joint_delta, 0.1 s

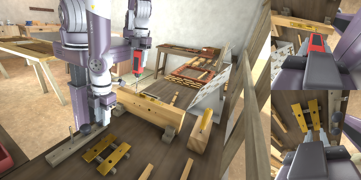R joints 19 -3 84 98 -43 0 115, 243 -253 152, 0 -1 -100, -100 1 0, 28. L joints -49 13 7 144 0 15 -42, 216 12 314, 1 -1 -100, -100 1 -1, 46. Torso joints 853. Base. Camera 564 -549 504, -47 75 -45, 82 56 7

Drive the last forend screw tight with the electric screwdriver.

R500500497502500500500500 L502508504497513495485490 B500500500
